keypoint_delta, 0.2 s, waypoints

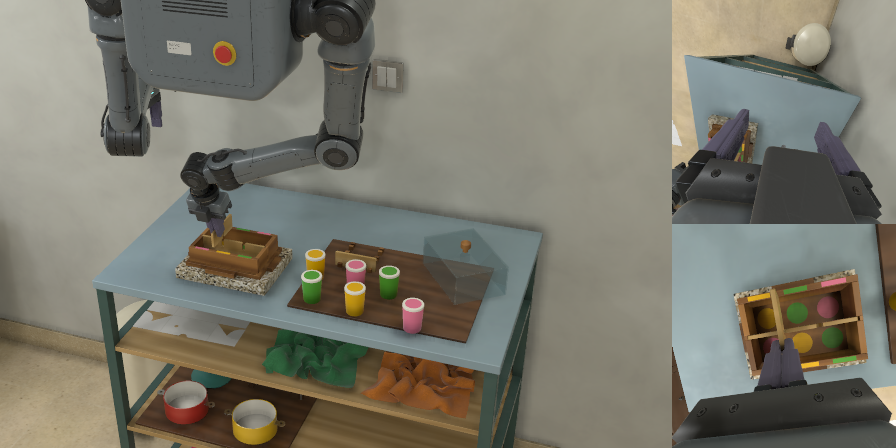R -297 1163 2001, 11 94 32, 94 0 -33, 5. L -502 1010 2267, 1 100 0, 29 -1 96, 94. Base. Camera 1288, 0 50 87, 100 0 0

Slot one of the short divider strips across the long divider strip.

R500502500505500498495500502 L500500500 B500500500
